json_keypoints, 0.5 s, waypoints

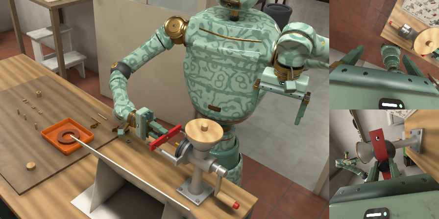R 527 -65 160, 26 97 0, 0 0 -100, 28. L 529 266 379, 0 0 -100, 0 -100 0, 110. Base. Camera 1316 300 879, -74 -35 -57, -45 89 4
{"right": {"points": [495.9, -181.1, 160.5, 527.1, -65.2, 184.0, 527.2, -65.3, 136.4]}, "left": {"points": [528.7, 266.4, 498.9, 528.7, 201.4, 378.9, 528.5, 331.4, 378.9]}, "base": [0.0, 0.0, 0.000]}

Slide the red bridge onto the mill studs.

{"right": {"points": [497.9, -169.0, 161.4, 529.0, -53.1, 179.9, 529.1, -53.2, 142.7]}, "left": {"points": [528.2, 266.3, 499.1, 528.3, 201.3, 379.1, 528.1, 331.3, 379.0]}}
